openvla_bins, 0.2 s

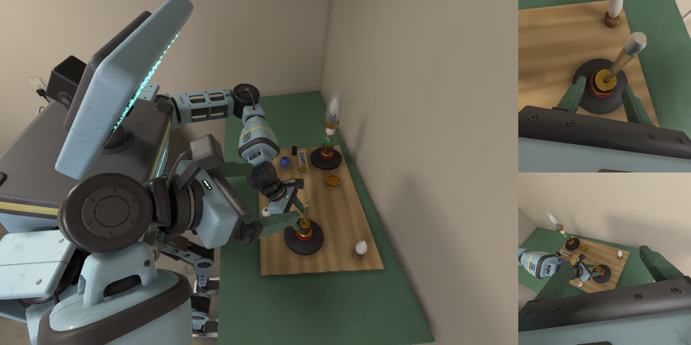R 10 29 371, 75 -4 66, 56 58 -59, 106. L 134 152 816, 60 69 39, -42 70 -59, 58. Base. Camera 1598, -8 -67 -74

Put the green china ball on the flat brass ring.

130 130 163 123 121 127 246 111 104 133 128 123 125 135 128 128 128
